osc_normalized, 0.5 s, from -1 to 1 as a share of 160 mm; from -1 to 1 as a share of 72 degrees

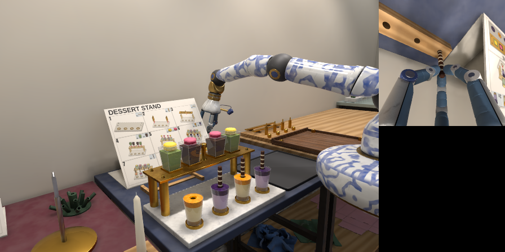R 748 95 110, 16 18 -97, -3 98 18, 7, tips 0 -12 146, 10 6 147, -10 5 146. Base. Camera -156 869 399, 78 -58 -22, -60 -80 -4

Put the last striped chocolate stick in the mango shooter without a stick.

[-0.125, 0.006, 0.707, -0.003, -0.004, 0.003, 1.00, 0.000, 0.000, 0.000, 0.000, 0.000, 0.000, 0.000, 0.000, 0.000, 0.000, 0.000, 0.000]
